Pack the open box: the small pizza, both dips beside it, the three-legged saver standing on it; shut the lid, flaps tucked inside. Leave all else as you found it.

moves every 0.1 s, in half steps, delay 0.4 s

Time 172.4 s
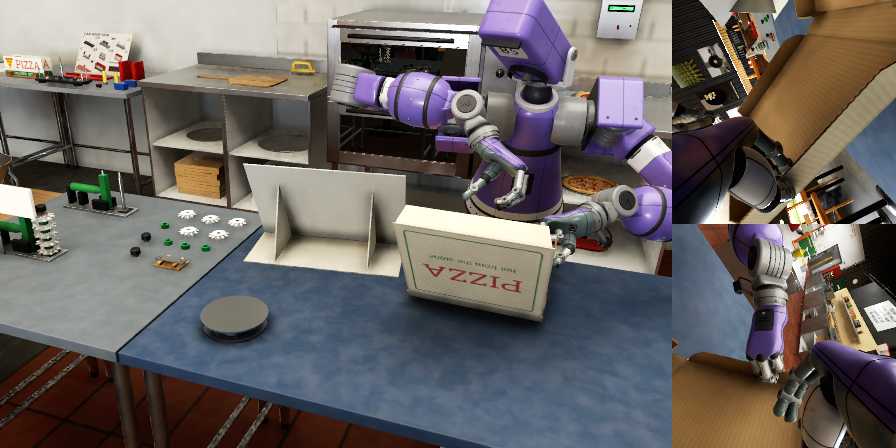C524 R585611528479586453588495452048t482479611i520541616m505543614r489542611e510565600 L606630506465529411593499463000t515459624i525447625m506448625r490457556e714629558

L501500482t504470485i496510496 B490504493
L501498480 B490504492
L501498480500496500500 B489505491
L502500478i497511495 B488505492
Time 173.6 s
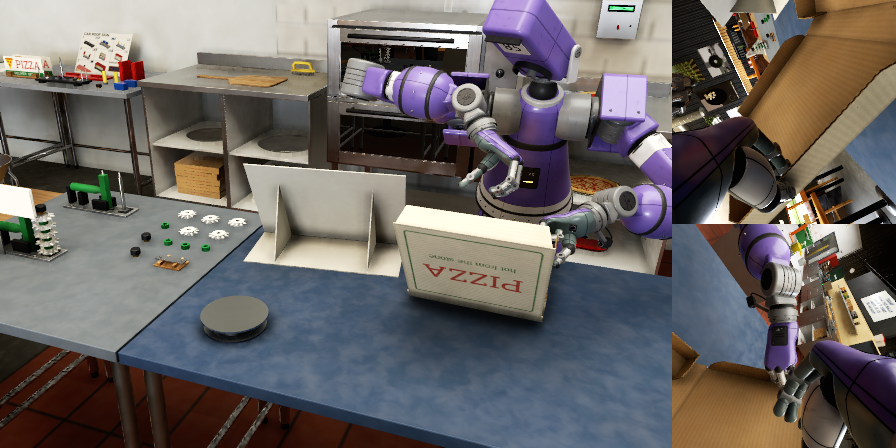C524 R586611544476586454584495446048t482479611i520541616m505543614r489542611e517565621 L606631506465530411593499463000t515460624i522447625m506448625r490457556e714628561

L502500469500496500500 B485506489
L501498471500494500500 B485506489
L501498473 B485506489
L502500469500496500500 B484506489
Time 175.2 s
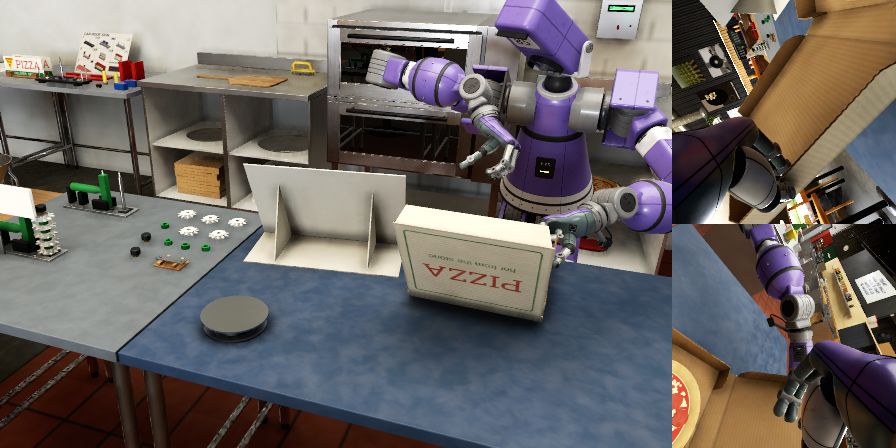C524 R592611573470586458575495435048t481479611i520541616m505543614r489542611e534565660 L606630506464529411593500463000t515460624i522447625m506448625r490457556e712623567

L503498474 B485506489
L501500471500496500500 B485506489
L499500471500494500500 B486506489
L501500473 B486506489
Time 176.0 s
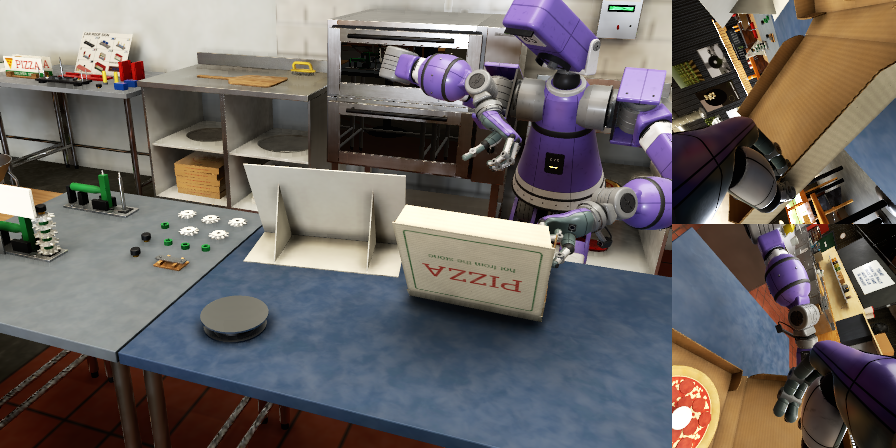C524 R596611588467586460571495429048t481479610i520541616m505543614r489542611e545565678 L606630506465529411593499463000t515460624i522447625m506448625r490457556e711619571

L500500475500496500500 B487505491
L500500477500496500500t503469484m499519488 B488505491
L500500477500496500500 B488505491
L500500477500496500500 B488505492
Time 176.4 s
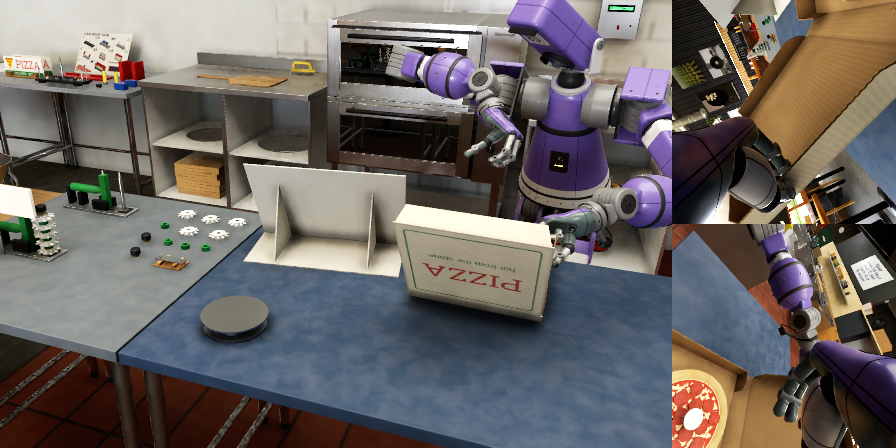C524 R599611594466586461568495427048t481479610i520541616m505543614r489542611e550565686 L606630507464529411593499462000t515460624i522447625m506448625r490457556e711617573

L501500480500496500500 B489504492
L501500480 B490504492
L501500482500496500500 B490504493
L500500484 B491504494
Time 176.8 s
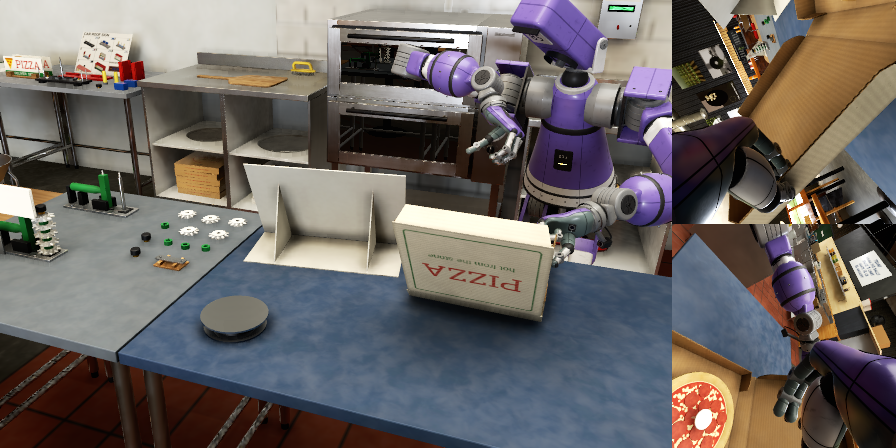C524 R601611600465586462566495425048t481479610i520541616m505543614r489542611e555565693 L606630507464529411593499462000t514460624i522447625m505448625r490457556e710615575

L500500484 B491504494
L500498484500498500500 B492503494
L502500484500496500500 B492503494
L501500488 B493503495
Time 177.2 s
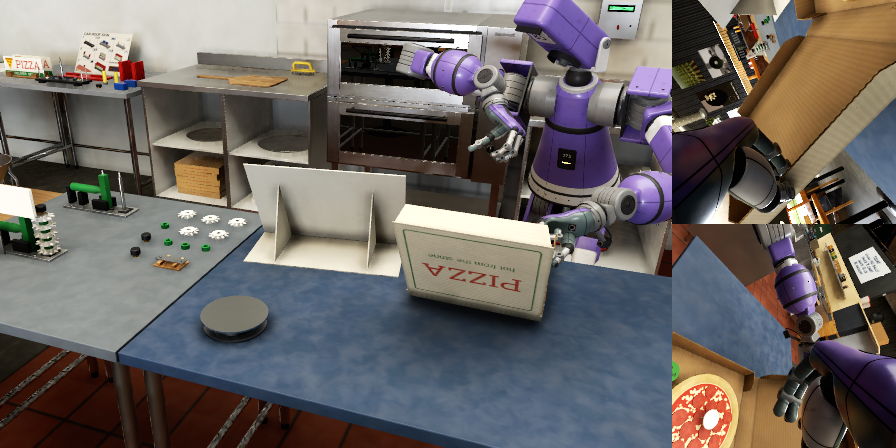C524 R603611605464586463565495424048t481479610i520541616m505543614r489542611e559565699 L606630507464529411593499463000t514460624i522447625m505448625r490457556e709613576

L501498488 B494502495
L501500488500498500500 B495502496
L499500489 B495502496
L498500491499498502500 B495502497
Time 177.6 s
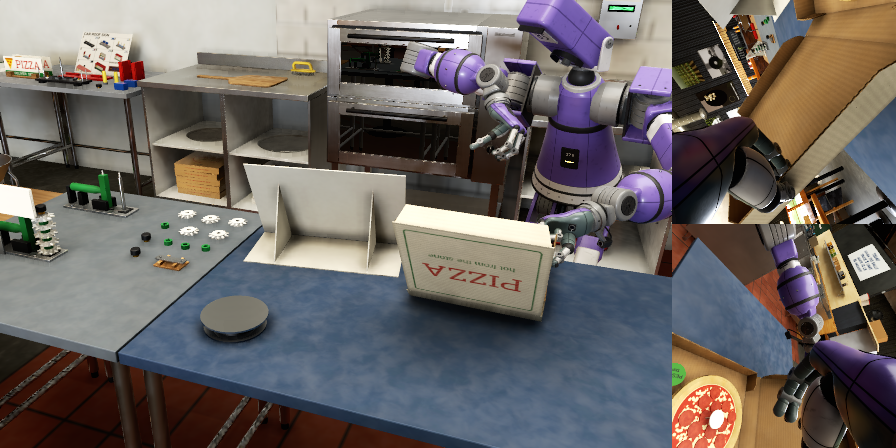C524 R605611608463586464563495423048t481479610i520541616m505543614r489542611e563565703 L606630507464529411593499463000t514460624i522447625m505448625r490457556e708611578

L500498494 B496502497
L501498496 B497501498
L499500496 B498501498
L499500496 B498501499
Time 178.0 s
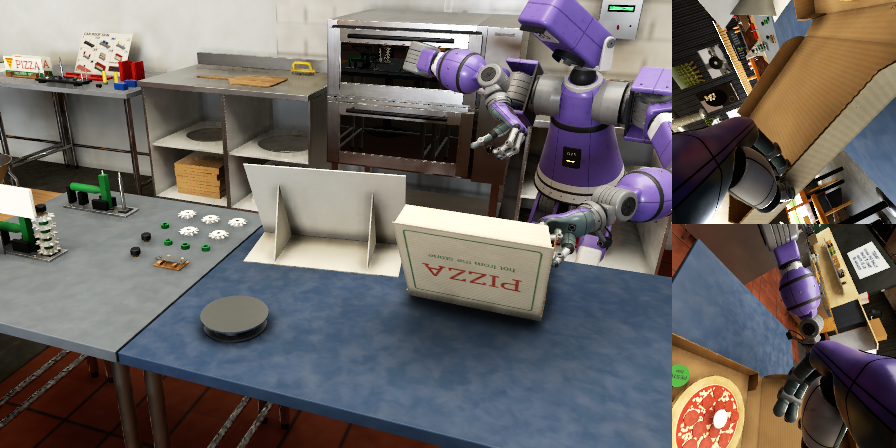C524 R606611611463586464562495422048t481479610i520541616m505543614r489542611e565565706 L606630507464529411593499462000t514460624i522447625m505448625r490457556e707610579

hold
hold
hold
Rt503500502i500503502m500504502r501499497
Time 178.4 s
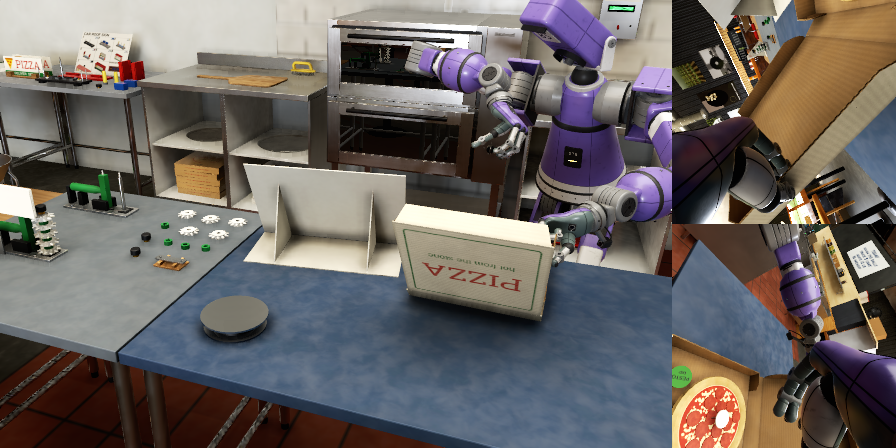C524 R606611612462586465562495422048t481479610i520541616m505543614r489542611e566565708 L606630507464529411593499462000t514460624i522447625m505448625r490457556e707609579

Rt534514514i504535510m501534511r502493470
Rt533518512r501499456
Rt523516507m500524506
Rt506515501
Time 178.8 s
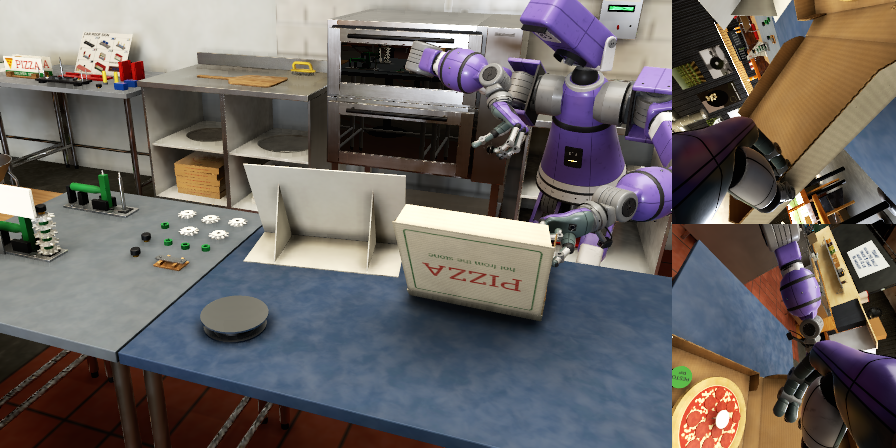C524 R607611612462586465562495422048t482479611i520541616m505543614r489542610e567565708 L606630507464529411593499462000t514460624i522447625m505448625r490457556e707609579

Rt501513500i500502500r500501498
Rt500514500
Rt500505501i499499500m500498500
Rt501514499i499493499m500493499r500501498
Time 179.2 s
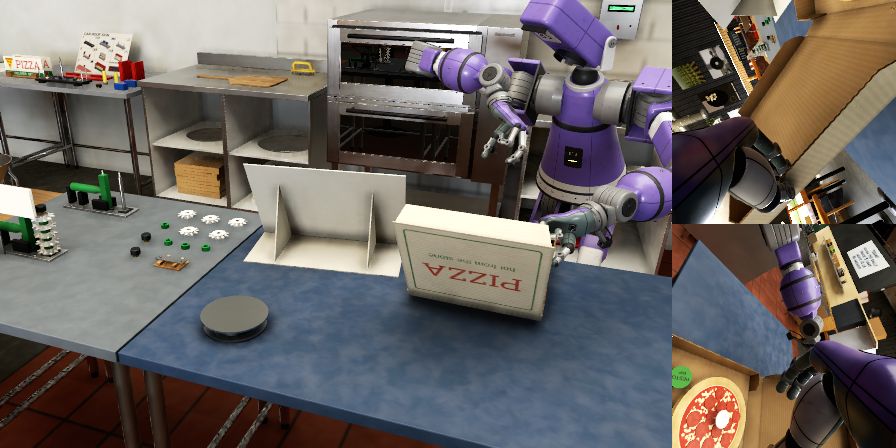C524 R607611612462586465562495422062t515499624i524575625m506576625r490540567e567565708 L606630507464529411593499462000t514460624i522447625m505448625r490457556e707609579

Rt500505500i500501500m500501500r499500500
Rt500510499i500498500m500498500r500500499
R519514491499492504500t500498500i501504500m500504500r500500501
R547538477496480507500i500502500m500502500
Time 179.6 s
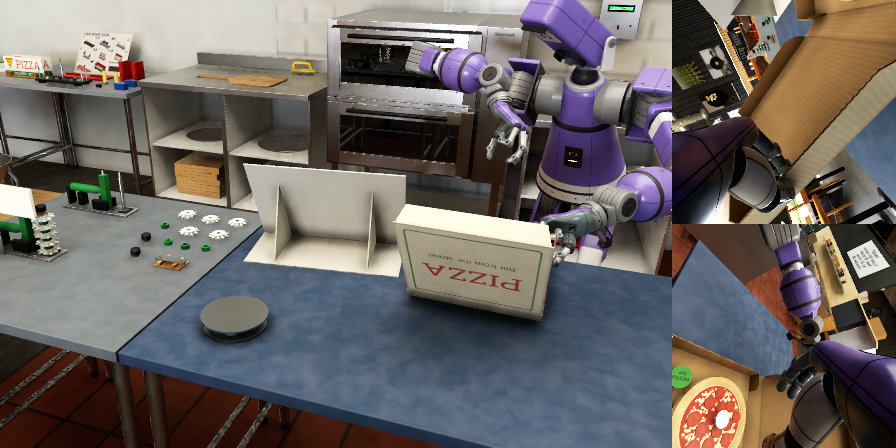C524 R607611612462586465562495422049t515512625i523576625m506575625r490540566e567565708 L606630507464529411593499462000t514460624i522447625m505448625r490457556e707609579

R564556469496472509500 L500500500
R566564468494470509500
R563572471494472509500
R557576474494474507500e507544436
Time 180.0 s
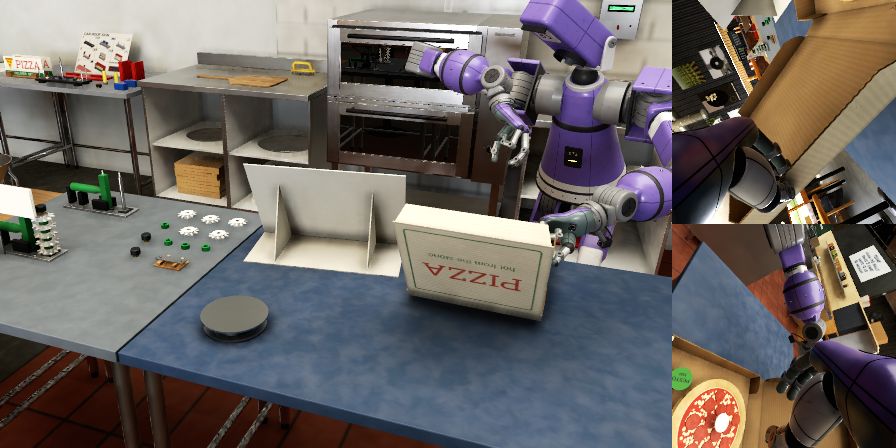C524 R609613610462585462565495424041t515519624i524575625m506575625r490540566e567565707 L606630507464529411593499462000t514460624i522447625m505448625r490457556e707609579

R552580475494476507500e508554440
R548584475494478507500e508562446
R547588479493480504500e510570453
R541586480493482504500e515572458
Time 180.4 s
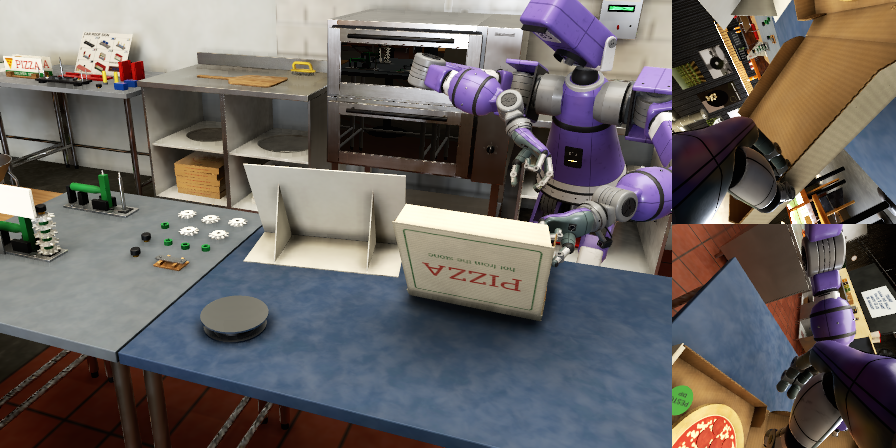C524 R624628603466580451580498440044t515517624i523576625m506576625r490540566e567571692 L606630507464529411593499462000t514460624i522447625m505448625r490457556e707609579

R538586481495482503500
R530580481497486503500
R518570480497490503500
R509560482498492501500
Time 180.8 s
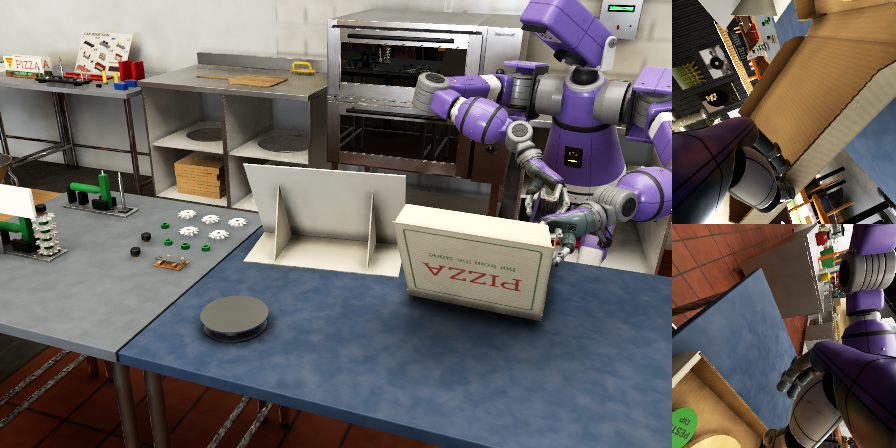C524 R634646598471577443589499454044t515517624i523576625m506576625r490540566e569584680 L606630507464529411593499462000t514460624i522447625m505448625r490457556e707609579

R501548482498496499500 Lt504470485i499510496
R495544480
R491540479
R491538481 Li498509496
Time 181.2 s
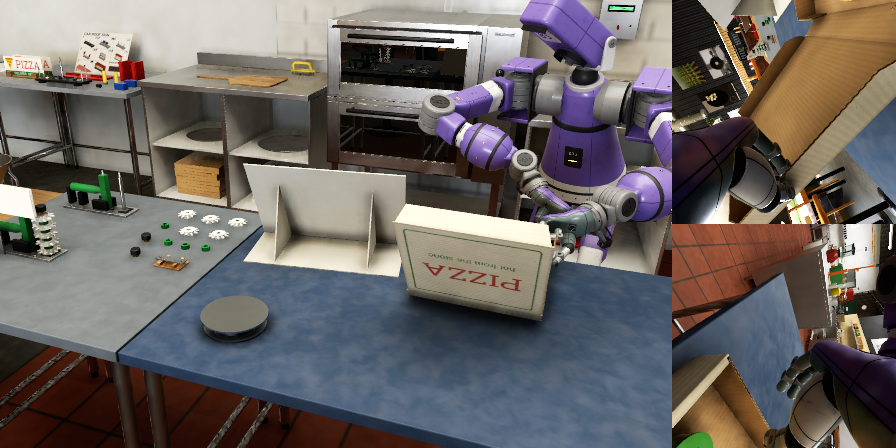C524 R640663593475575438593500463044t515517624i523576625m506576625r490540566e573598673 L606630507464529411593499462000t514460624i522447625m505448625r490457556e707609579

R493528486
R498512493
hold
hold
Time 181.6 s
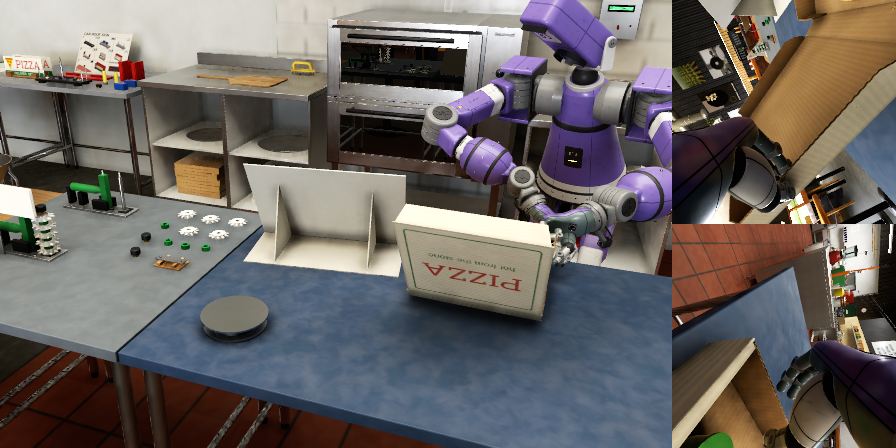C524 R639672589476574438593500464044t515517624i523576625m506576625r490540566e576605671 L606630507464529411593500462000t514460624i524447625m505448625r490457556e707609579

hold
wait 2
R500498500
hold
R500498500
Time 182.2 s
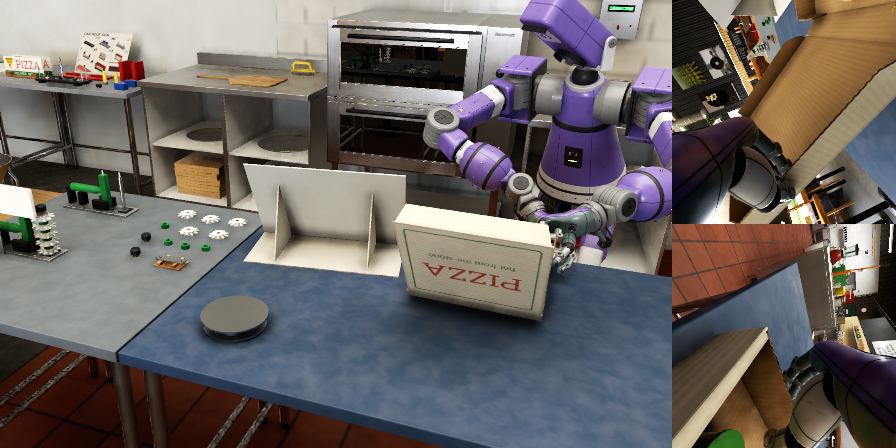C524 R639675587476574438593500464044t515517624i523576625m506576625r490540566e577608670 L606630507464529411593500462000t514460624i524447625m505448625r490457556e707609579

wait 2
Rt500504500i500497500m500498500 Li498508497m499518489
Rt500505500i500495500m500496500 Lt503471486
Lt503472487
Rt500504500i500495500m500496500 Lt503473487i498507497
Ri500495500m500496500
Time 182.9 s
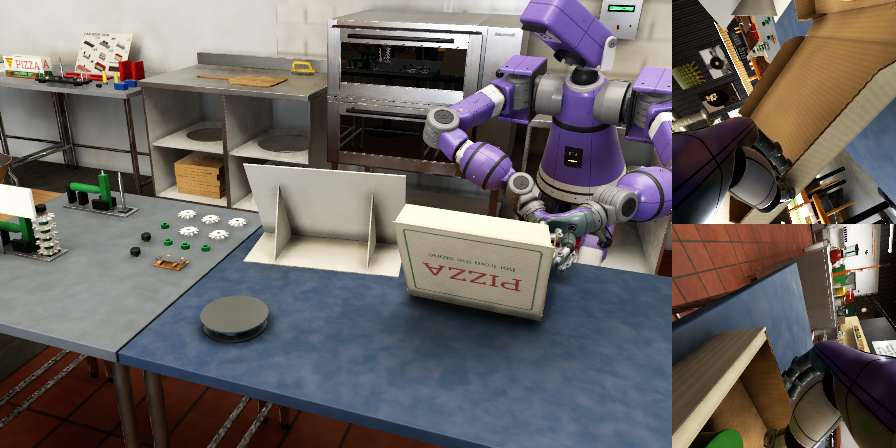C524 R639675587476574438593500464044t515517624i523576625m506576625r490540566e577608670 L606630507464529411593500462000t514460624i524447625m505448625r490457556e707609579

Rt500503500i500495500m500496500
Rt499503500i500495500m500496500 Lt503474487
Rt499503500i500495500m500496500 Lt503474488m498517489
Rt500504500i500495500m500496500
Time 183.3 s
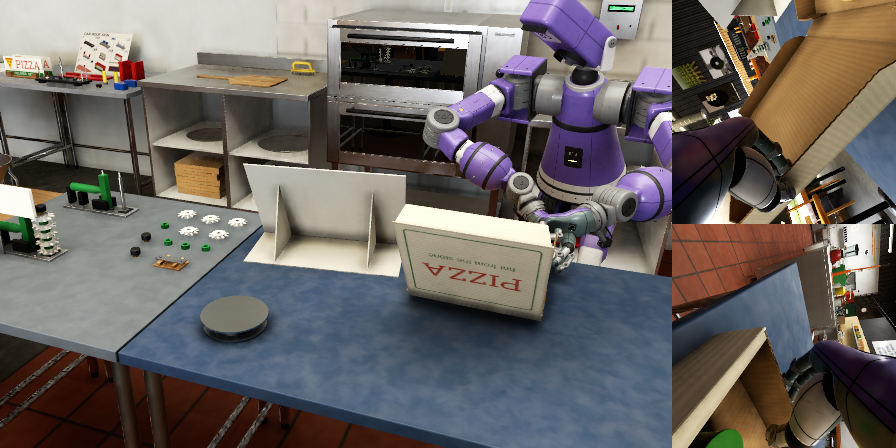C524 R639675587476574438593500464033t515523624i523570625m506571625r490540566e577608670 L606630507464529411593500462000t515460624i524447625m506448625r490457556e707609579

Rt500504500i500495500m500496500
Rt500504500i500495500m500496500
Rt500504500i500495500m500496500
Rt500504500i500495500m500496500
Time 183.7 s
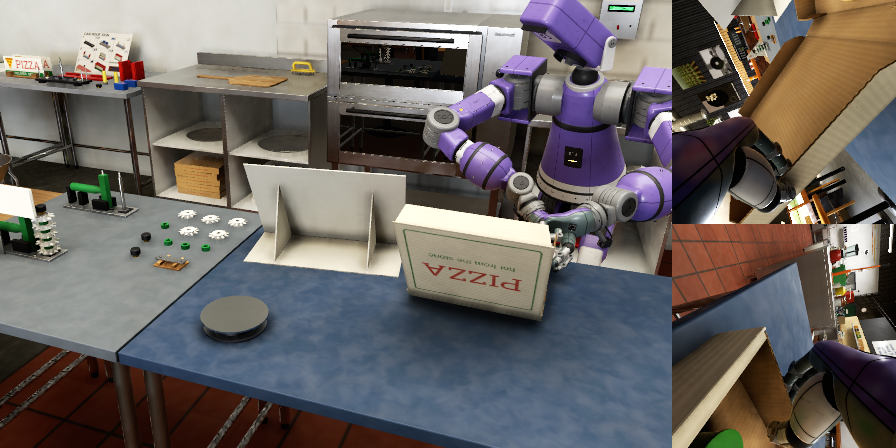C524 R639675587476574438593500464025t515525624i523564625m506567625r490540566e577608670 L606630507464529411593500462000t515460624i523447625m506448625r490457556e707609579

Rt500504500i500495500m500496500
Rt500504500i500494500m500496500
Rt500504500m500496500
Rt500504500i500499499m500496500
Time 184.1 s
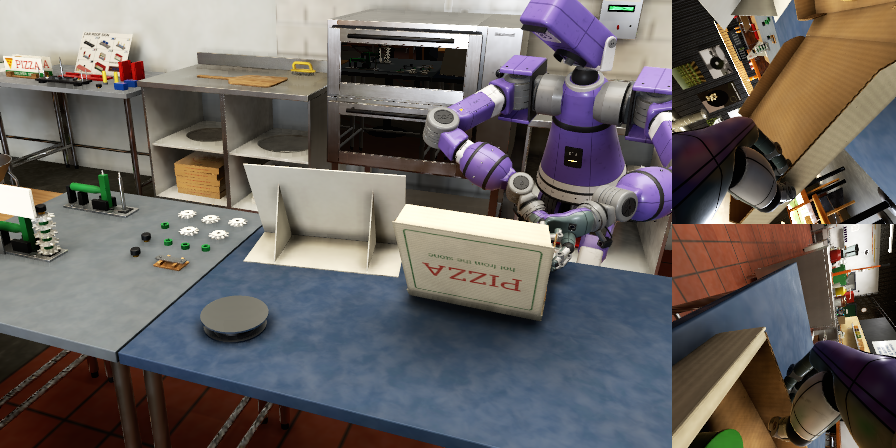C524 R639675587476574438593500464013t515531624i523557626m506561625r490540566e577608670 L606630507464529411593500462000t515460624i523447625m507448625r490457556e707609579

Rt500504500m500496500
Rt500504500m500496500 L501500504
R499504502t500505498i499495499m500499499 L508494517498498501500
R501508502t501515494i498490497m500494496r500500497 L517488529
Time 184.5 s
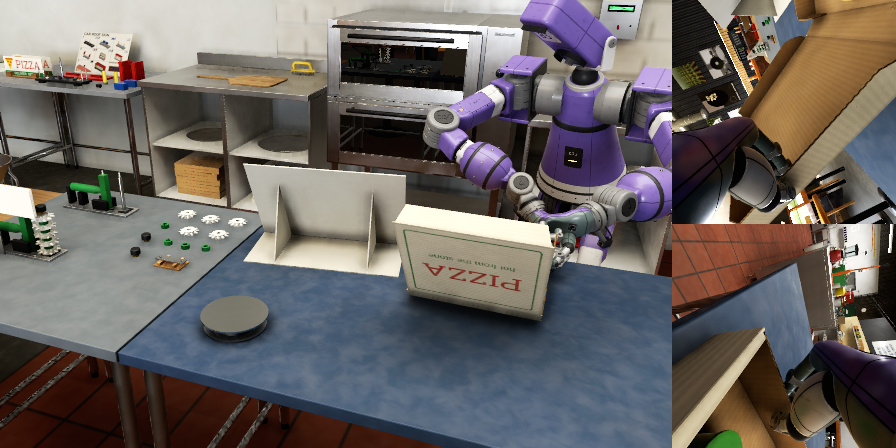C524 R639675587476574438593500464003t515536624i524553626m506556625r490540566e577608670 L606630507464529411593499462000t515460624i523447625m507448625r490457556e707609579

R502508501t503524489i496486494m499490493 L522486541495498503500
R502508501t504526488i496486493m499489494r500500497 L522484549495498503500
Rr500500497 L523486556495498503500
Rt505526488 L523486560493498502500
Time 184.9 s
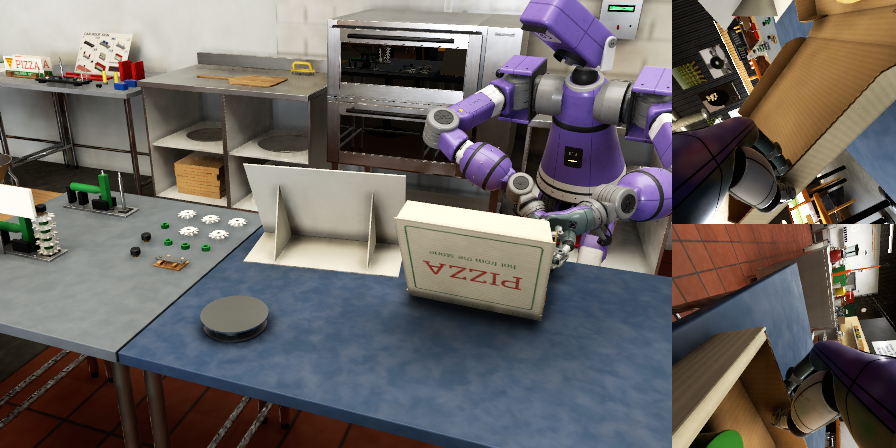C524 R639675587476574438593500464000t515538624i524552626m506553625r490540566e577608671 L607629510464528411593500463000t515460624i523447625m507448625r490457556e709611580

Ri497486494r500500497 L525490562493498502500
Rr500500497 L527494563493498504500
L525498562493500504500t505473487m498516491
Rt505526488m499491495r500501497 L525504562493500502500
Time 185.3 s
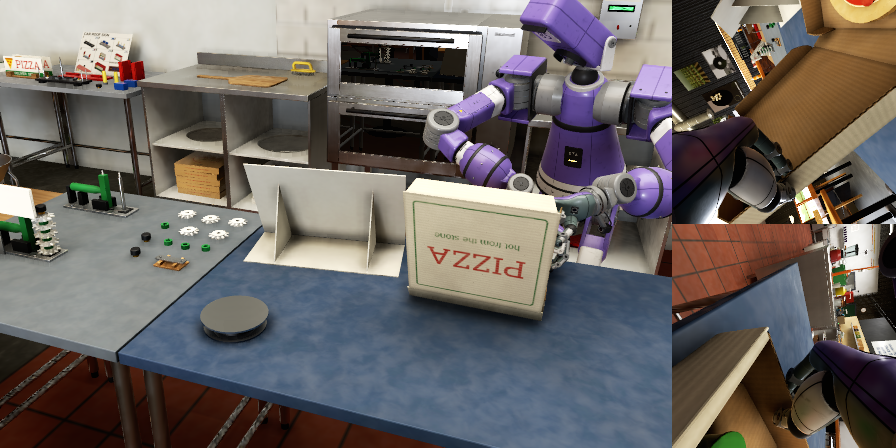C524 R639676588476574437593500464000t514539624i523551625m506552623r490541562e577609671 L611625519464524410593500463000t514460624i523447625m507448625r490457556e717620582

L527508563495498503500
L527510563495498503500
Rr500501499 L525514560493500502500
L525518560493500502500
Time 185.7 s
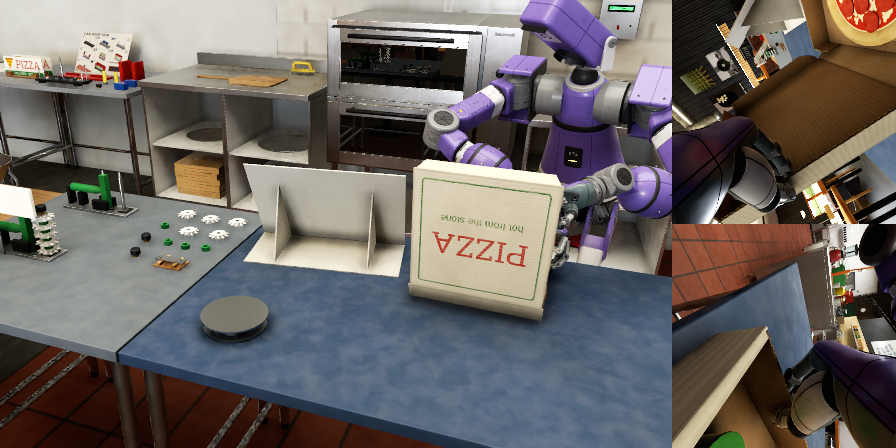C524 R639675587476574437593500464000t515539624i526550625m506552623r490541558e577609671 L617622534464516408593500463000t514460624i523447625m506448624r490457556e725629587

L526524559495498503500
L524530558495498503500
L524532558493498502500
Rt506527488m499491496r500501500 L523534554493500502500
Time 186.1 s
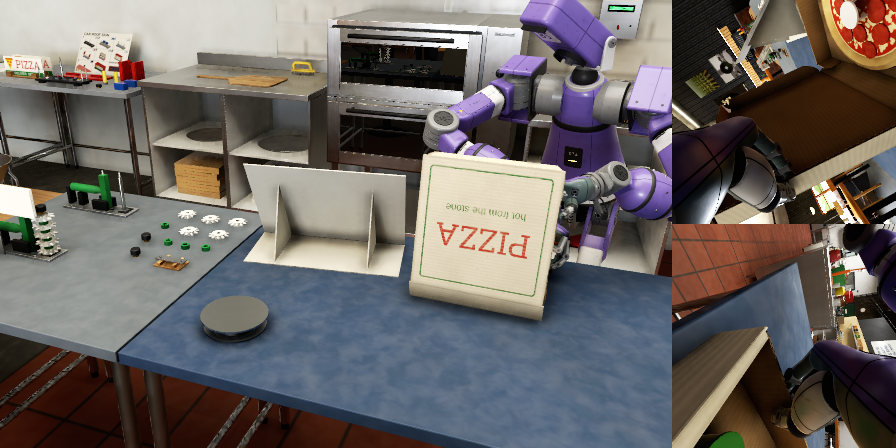C524 R639675587476574437593500463000t515539624i526550625m507552624r490542556e577609671 L622623548463510407593500463000t514460624i523448625m506448624r490457556e731636593

L521532547495500503500i499506498m498515492
L517528538495498503500
Ri493486493 L510524523
L506518508m497517491
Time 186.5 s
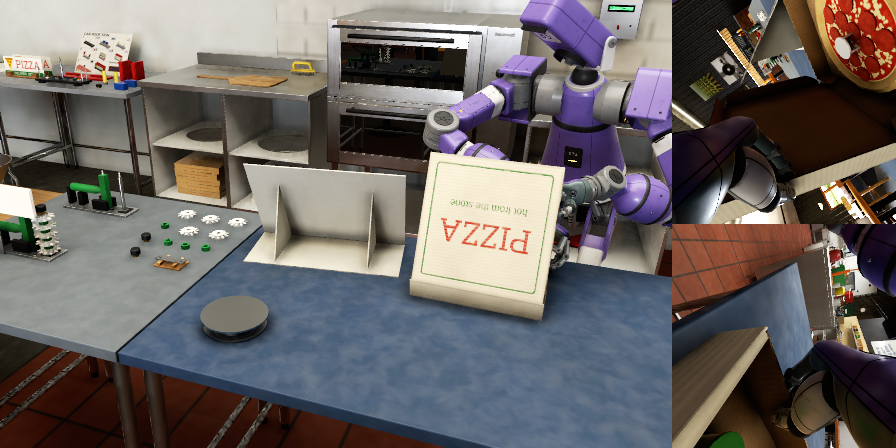C524 R639675587476574437593500463000t515539624i526550625m507552624r490542556e577609671 L627629561464504407593500464000t514460624i523448625m506448624r490457556e736645603

L502510501500500500500
hold
Lt506472487m498515492
hold
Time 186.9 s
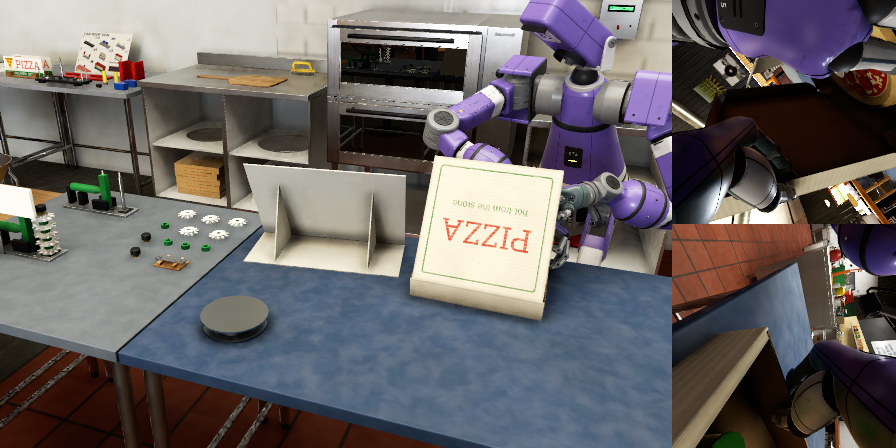C524 R639676588476574437593500464000t514539624i519551625m507552624r490543556e577609671 L630633569464500407593500464000t515460624i524448625m508448624r490457556e740651612

R501500498500500500500
L501506496m497516491
hold
hold
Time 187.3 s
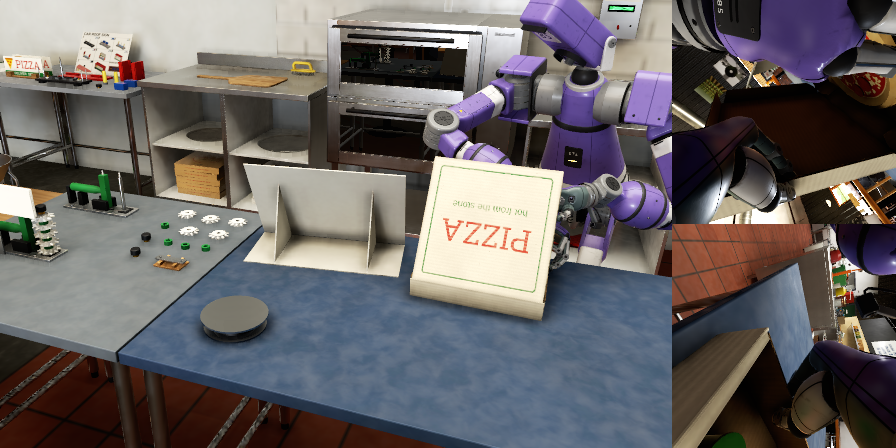C524 R639676588476574437593500464000t514539624i517551625m507551624r490543556e577609671 L630634569463499407593500463000t514460624i524448625m507448625r490457556e741651613

Rt505522491m499493496
Rt502509497i501494498m499497499
Rt500499500i500501500m500501500 Lt507472487m498515492
Rt500499500
Rt500499500i499502500m501502500
Rt500499500i499502500m500502500
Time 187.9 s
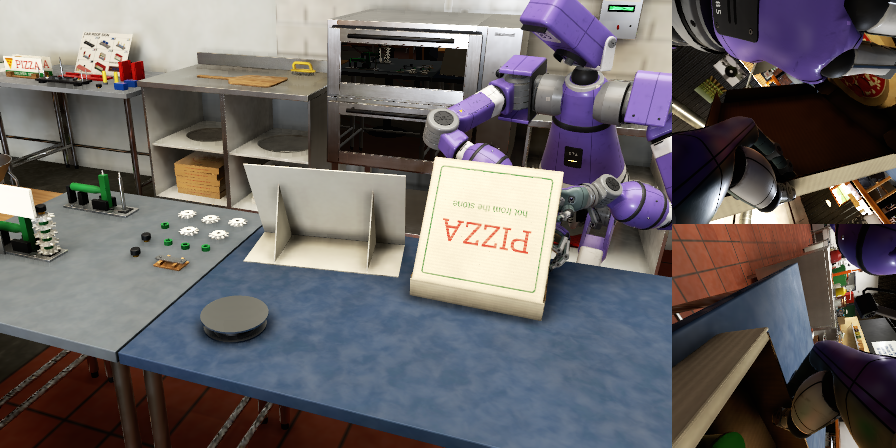C524 R639676588476574437593500464000t514539624i517551625m506552624r490543556e577609671 L630634569463499407593500463000t514460624i524448625m507448625r490457556e741651613

Rt501495500i500507500m500506500r500499502
Rt501489500i502513501m500512501r500498506
Rt501485500i503517501m500516501r500497507
Rt501483500i503518500m500517500r500498506
Rt500483500i502518500m500517500r500499504
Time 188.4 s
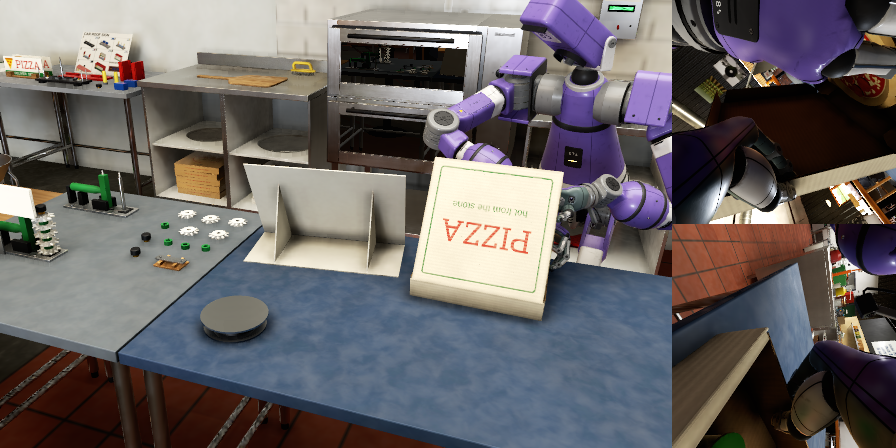C524 R639676587476574437593500464002t514536624i517553625m506554624r490543556e577609671 L630634569463499407593500463000t515460624i524448625m507448625r490457556e741651613

Rt500483500i503519500m500518500
Rt500486500i503516500m500515500r500500502
Rm500509500
hold
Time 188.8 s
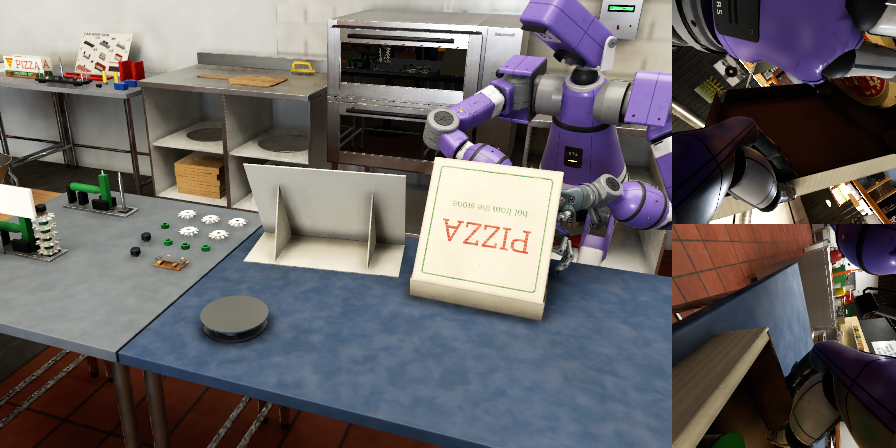C524 R639676587476574437593500464030t515523624i520567626m506569625r490540562e577609671 L630634569463499407593500463000t515460624i524448625m507448625r490457556e741651613

Rt500499500
hold
hold
hold
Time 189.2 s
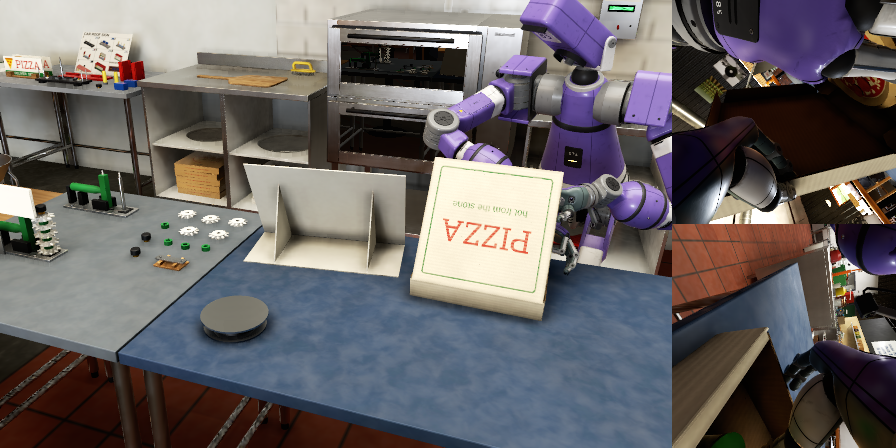C524 R639676587476574437593500464073t515503624i523591625m506591625r490540566e577609671 L630634569463499407593500463000t515460624i524448625m507448625r490457556e741651613

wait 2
R501498502
R501496504
R502484509
R505472514 Lt507472486
R501464521502504499500
R492458529505508497500
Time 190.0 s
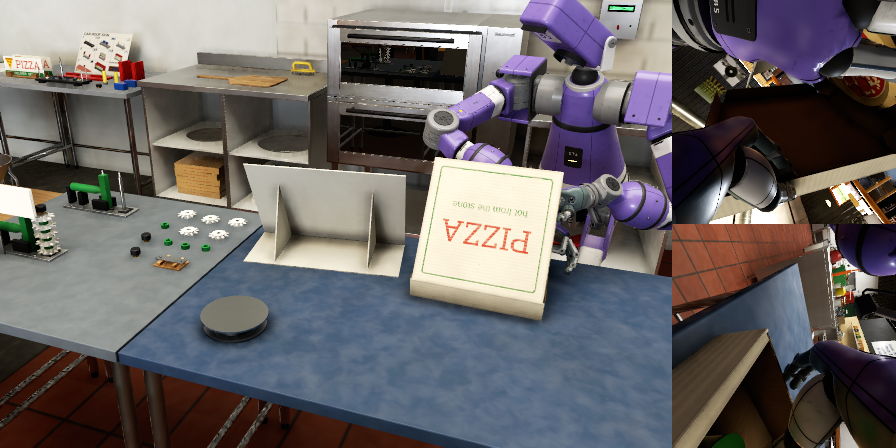C524 R639675588476574437593500464075t515502624i524592625m506592625r490540566e577609671 L630634569463499407593500463000t515460624i524448625m507448625r490457556e741651613

R480454536509518496500
R468452543516530494500
R461448547520538489500
R458440549522546487500e479450532
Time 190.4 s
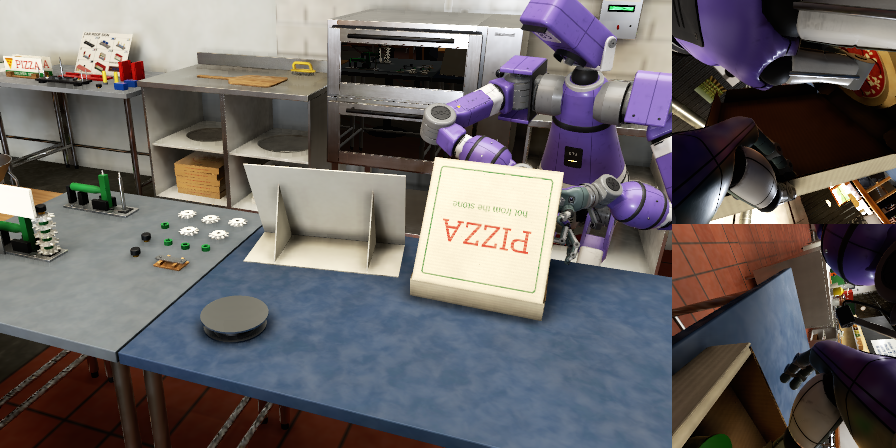C524 R639669592475575439592500462075t515502624i524592625m506592625r490540566e575605673 L630634569463499407593500463000t515460624i524447625m507448625r490457556e741651613

R467430547526548488500
R479416542526550486500
R488408538527550484500
R492404537529550485500e508424494
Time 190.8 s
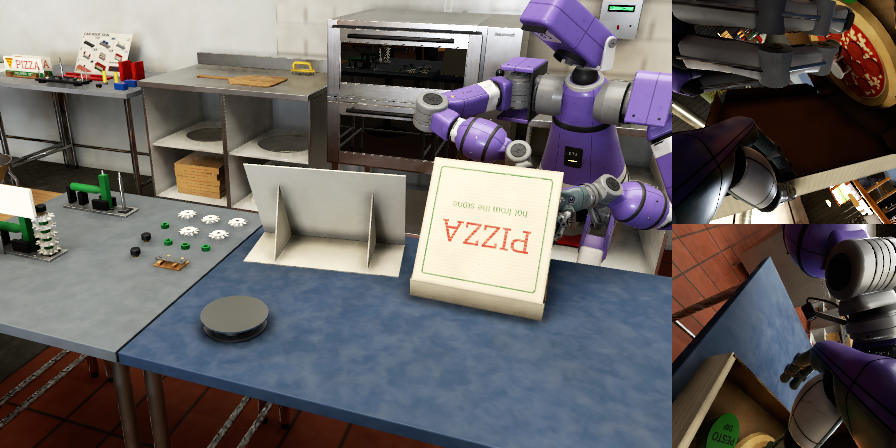C524 R631658602467583455581500441075t515502624i524592625m506592625r490540566e570598680 L630634569463499407593500463000t515460624i524447625m507448625r490457556e741651613

R492400531529550485500e509420496
R488400524529550485500e513424497
R477402510529548483500e514436502 Le501500498
R466404495530546481500e515448500
